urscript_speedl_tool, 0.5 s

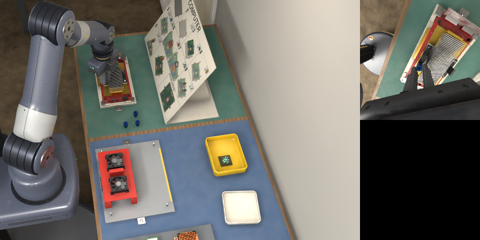R -183 1391 1203, 0 100 0, 55 0 83, 14. Base. Camera 2269, 5 80 60, 100 -6 0

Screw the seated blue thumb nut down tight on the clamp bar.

speedl(in_tool([0.005, -0.008, 0.000, 0.00, 0.00, 2.10]), a=5)
rq_move(233)
set_base([0.000, 0.000, 0.000])
